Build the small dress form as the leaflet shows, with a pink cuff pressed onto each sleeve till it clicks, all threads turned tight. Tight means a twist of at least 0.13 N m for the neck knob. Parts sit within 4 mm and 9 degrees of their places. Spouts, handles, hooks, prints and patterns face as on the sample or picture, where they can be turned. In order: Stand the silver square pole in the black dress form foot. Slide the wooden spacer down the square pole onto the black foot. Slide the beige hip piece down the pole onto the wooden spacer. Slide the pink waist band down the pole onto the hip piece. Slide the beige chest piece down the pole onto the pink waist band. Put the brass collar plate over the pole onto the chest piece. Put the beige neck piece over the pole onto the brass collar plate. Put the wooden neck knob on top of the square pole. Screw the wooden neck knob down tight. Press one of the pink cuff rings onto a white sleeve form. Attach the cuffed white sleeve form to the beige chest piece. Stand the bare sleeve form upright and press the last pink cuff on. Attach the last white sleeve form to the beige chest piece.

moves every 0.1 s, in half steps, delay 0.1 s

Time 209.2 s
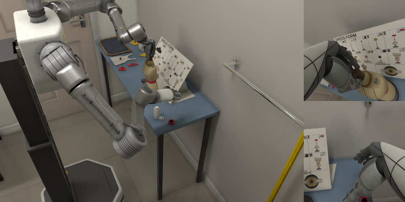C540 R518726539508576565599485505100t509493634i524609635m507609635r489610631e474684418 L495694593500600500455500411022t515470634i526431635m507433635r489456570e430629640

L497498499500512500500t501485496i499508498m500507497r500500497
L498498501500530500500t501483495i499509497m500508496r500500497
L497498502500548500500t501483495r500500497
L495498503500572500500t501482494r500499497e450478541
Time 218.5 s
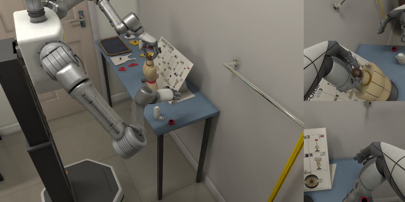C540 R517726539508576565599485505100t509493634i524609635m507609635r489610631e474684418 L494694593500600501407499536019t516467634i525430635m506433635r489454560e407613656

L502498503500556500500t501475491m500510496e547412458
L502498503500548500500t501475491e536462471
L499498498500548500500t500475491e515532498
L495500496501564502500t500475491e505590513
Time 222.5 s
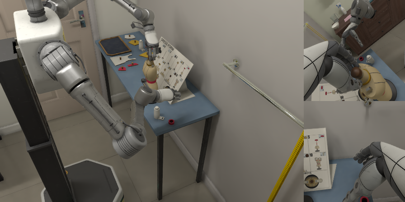C540 R517726539508576565599485505100t509493634i524609635m507609635r489610631e473684418 L495694594499600501459499591030t515472634i525426636m507427635r489457571e416607650

L496496498499448498500e498448489
L495496496500456500500
L492500495499454498500
L491502496499438498500
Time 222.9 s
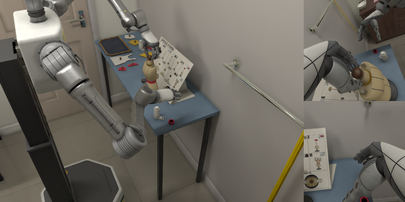C540 R518726538508576565599485505100t509493634i524609635m507609635r489610631e473684418 L495694594499600500425499567030t515472634i525426636m507427635r489457571e413596650

L494500501501418497500
L497498502501404497500
L499496498501400497500e522564494
L499498494501400497500
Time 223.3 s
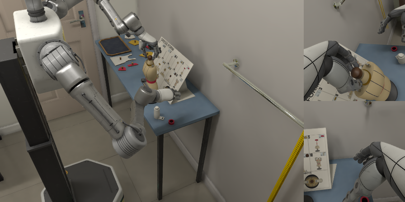C540 R517726539508576565599485505100t509493634i524609635m507609635r489610631e473684418 L494694594499600500402499518030t515472634i525426636m507427635r489457571e407616656

L499498494502400499500
L498498497503400501500e575528453
L498498497503402501500
L495498496503414501500
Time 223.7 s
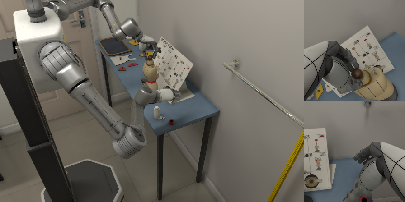C540 R518726539508576565599485505100t509493634i524609635m507609635r489610631e474684418 L495694593500600498415499447030t515472634i525426636m507427635r489457571e418624650

L495500496504432502500e557518452
L496500498504458502500
L497498499504478502500
L496498500501490502500
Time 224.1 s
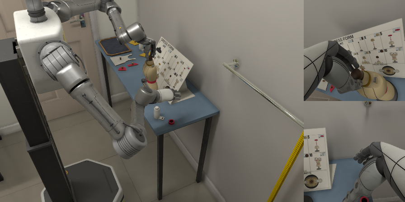C540 R518726539508576565599485505100t509493634i524609635m507609635r489610631e473684418 L495694593501600499451500413030t515472634i525426636m507427635r489457571e429628641

hold
hold
Lt500498500i500502500m500501500
Lt501495500i500505500m500505500
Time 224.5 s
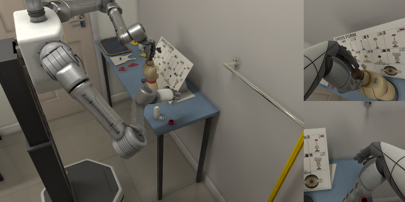C540 R518726539508576565599485505100t509493634i524609635m507609635r489610631e473684418 L495694593500600500455500411029t515472634i525426636m507427635r489457571e430628640

L496498500t501494500i500506500
Lt501495500i500506500m500505500
Lt500500499i500501500m500505500
Lt501491497i499505498m500503498
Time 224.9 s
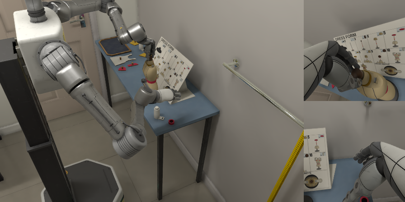C540 R518726539508576565599485505100t509493634i524609635m507609635r489610631e473684418 L494694593500600500455500411022t515470635i526431636m507431636r489457571e430628640

Lt502481495i499509497m499506497r500500497
Lt502476493i499511496m499508496
Lt502481494i499510497m499507497r500500497
L497498499500504500500t501482495i498511497m500507497r500500497
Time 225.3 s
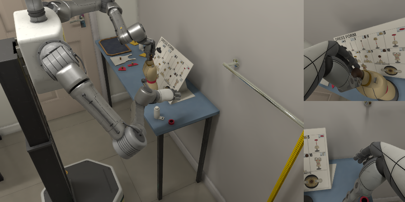C540 R518726539508576565599485505100t509493634i524609635m507609635r489610631e473684418 L494694593500600500455500411019t516467634i527431636m506433635r489457568e430628640

L497498499500510500500t501483495r500500497
L498498501500524500500t501483495r500499497
L497498502500542500500t501482495r500499497
L495498503500566500500t501482495r500499497e454482539
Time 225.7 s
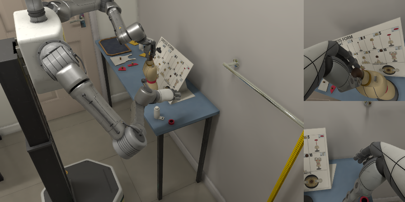C540 R518726539508576565599485505100t509493634i524609635m507609635r489610631e473684418 L495694593500600500440500420019t516467634i526431636m507433635r489456564e427627643

L497498502499588498500t502480493i498513496m500508497r500499497
L497498502499598498500t502477492i497514495m500509496e428472552
Re505496504 L495498503497600499500t502475491i497515495m500510496r500499498
L497498502497602499500t502475491r500498499
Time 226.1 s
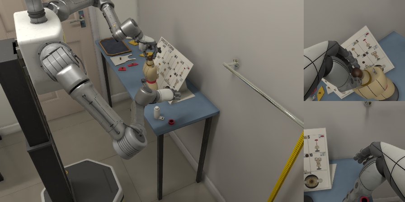C540 R517726539508576565599485505100t509493634i524609635m507609635r489610631e474685418 L494694593500600501406500466019t516467634i526431636m507433635r489455561e417623650

L499498503497602499500t502475491
L497502502498600501500t502475491
L497500499498596501500t502475491e511412487
L499498498497580499500t502475491
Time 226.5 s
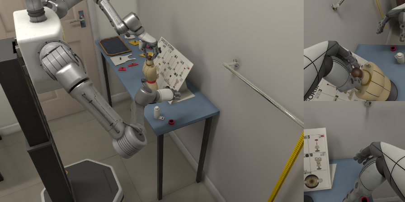C540 R517726539508576565599485505100t509493634i524609635m507609635r489610631e474684418 L494694593499600501407499538019t516467634i526431636m507433635r489453560e407613655

L501498502497558499500t502475491
L502498503500544500500t502475491e544428457
L502498503502540499500t502475491e527484479
L496498498500542500500t502475491e505548509
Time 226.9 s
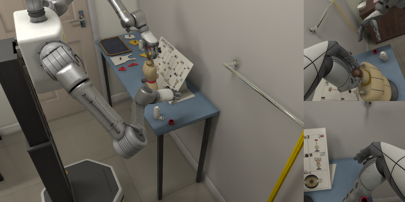C540 R518726539508576565599485505100t509493634i524609635m507609635r489610631e474684418 L495694594500600500431500573019t516467634i526431636m507433635r489453560e414595649

L495500499501558502500t502475491
L496498500501576502500t502475491
L496498498498590501500t502475491e540580485
L498498497498598501500t502475491
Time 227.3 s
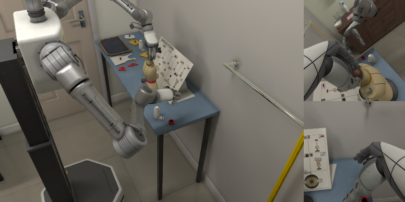C540 R517726539508576565599485505100t509493634i524609635m507609635r489610631e474684418 L495694594500600500471500596019t516467634i526431636m507433635r489453560e416607650

L500498496501600502500t502475491
L498498497501600502500t502475491e578538440
L498498497501600502500t502475491
L496498498503602501500t502475491i497516495e578520423
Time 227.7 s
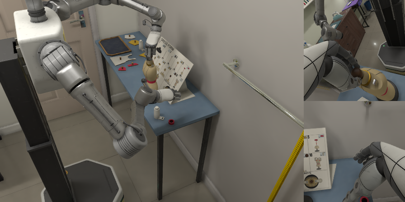C540 R518726539508576565599485505100t509493634i524609635m507609635r489610631e474684418 L495694593501600499541501591019t516467634i526431636m507433635r489453560e428618643

L496500498503602501500t502475491e570504426
L497498499503600501500t502475491e562494428
L496498500504600500500t502475491
L497498502504600500500t502475491e542486442
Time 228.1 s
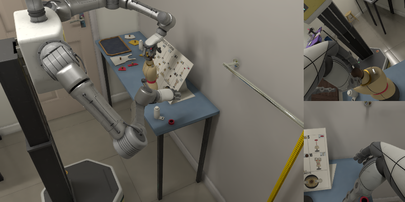C540 R518726539508576565599485505100t509493634i524609635m507609635r489610631e474684418 L495694592500600498595500532019t516467634i526431636m507433635r489453560e443619627

L497498502504590500500t501475491e536478451
L497498502504572500500t501475491
L497498502503546501500t501475491
L497498502503520501500t501475491e504522495
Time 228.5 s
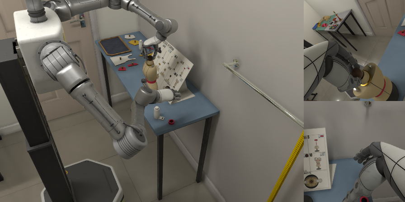C540 R518726538508576565599485505100t509493634i524609635m507609635r489610631e474684418 L495694592500600499599500483019t516467634i526431636m507433635r489453560e447616621

Lt501479493i498514495m500508497e498534504
L497500502502504499500t500489497i499507498m500504499e496530505
L497498502500506500500t500499500i499500500m500501500e498516501
Lt500501500i500499500m500499500e501508497
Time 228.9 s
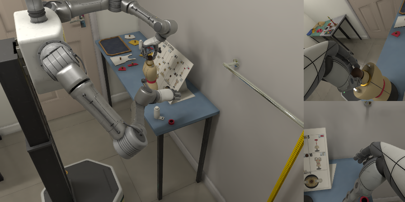C540 R518726539508576565599485505100t509493634i524609635m507609635r489610631e474684418 L495694593500600500597500477020t516468634i526430636m507432635r489453560e447620622

L498498501500498500500i500499500
L498500501502482499500m500499500
L497500502500462500500t500500499i500499500m500499500
L497498502499440498500t500503500i499496500m500496500
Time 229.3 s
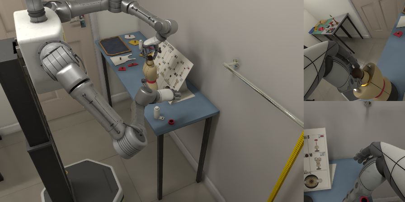C540 R518726538508576565599485505100t509493634i524609635m507609635r489610631e474684418 L495694592500600501599501484023t515469634i526429636m507431635r489453560e446621622

L498498504499418498500t499504500e484504524
L498498504500406500500t500503500i500498500r500501502
L497498502500400500500t500501500i500501500r500502505
L495496503499398498500r500503507e456496554
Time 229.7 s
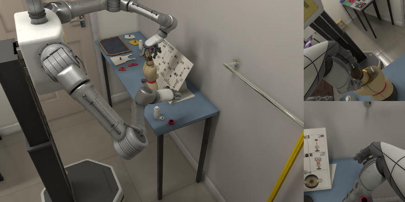C540 R518726539508576565599485505100t509493634i524609635m507609635r489610631e474685418 L495694593500600501586500551030t515473634i526425636m507427635r489454563e441622630

L495498503499400498500t500499500r500502507
L495498503497400499500i500501499r500501505
L495500503497400499500r500500503e433490563
L498496504499400498500r500500502
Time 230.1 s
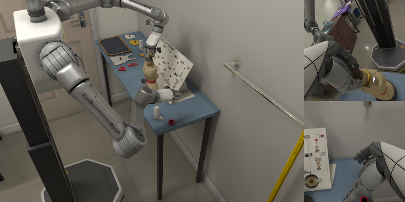C540 R517726539508576565599485505100t509493634i524609635m507609635r489610631e474684418 L495695593499600501538500592029t515472634i525427635m507427635r489456570e431621639

L497498502499400498500e430464551
L496498500498402497500
L496496500501406497500
L496496500499414498500e468434512
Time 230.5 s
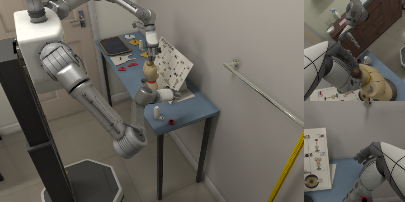C540 R518726539508576565599485505100t509493634i524609635m507609635r489610631e474684418 L495695594499600501468499595029t515472634i525427635m507427635r489456571e417613650

L495498499498428497500
L493498497498440497500e482476506
L492498495499444498500
L492500495499434498500
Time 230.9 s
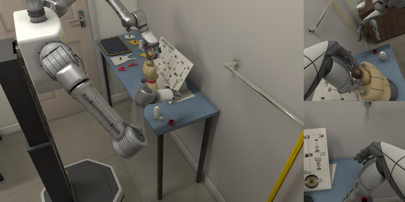C540 R518726538508576565599485505100t509493634i524609635m507609635r489610631e474684418 L495694594499600500422499563029t515472634i525427635m507427635r489456571e410604653

L493500497501420497500
L496500500501410497500
L499498498501404497500
L500498496501400497500e541556478
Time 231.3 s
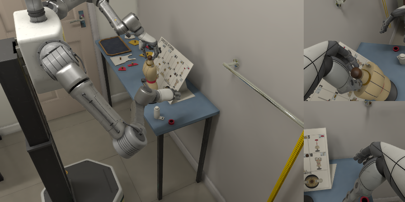C540 R517726539508576565599485505100t509493634i524609635m507609635r489610631e474684418 L494694594499600499401499514029t515472634i525427635m507427635r489456571e406618656

L499498494502400499500
L497498495502400499500
L497498495503400501500e579532446
L495500496504410502500
